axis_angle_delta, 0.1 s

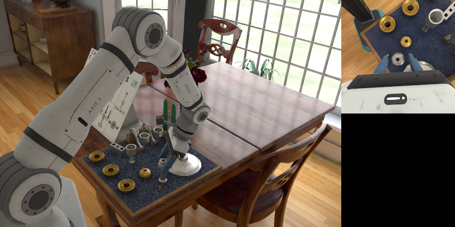R 468 243 86, -43 11 -90, 25 97 0, 57. Base. Camera 109 -573 787, 37 79 -49, 91 -41 3

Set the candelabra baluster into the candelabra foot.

position: 0.0 0.0 -0.6; rotation: 0.18 -0.95 -0.26 0.2
